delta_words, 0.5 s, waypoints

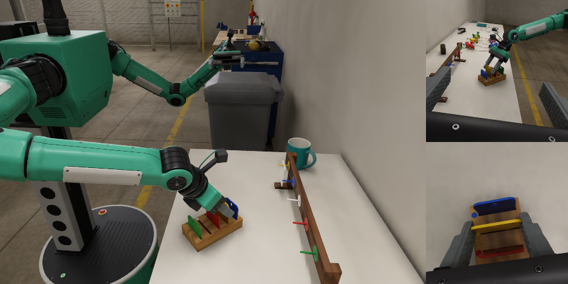R 22 478 542, 49 80 35, 58 1 -82, 54. L 50 227 1046, -9 7 -99, -99 6 9, 110. Camera 550, 0 47 88, 100 0 0

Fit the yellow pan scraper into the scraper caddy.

R down 14 tipaway 0 close 6 L right 0 tipaway 0
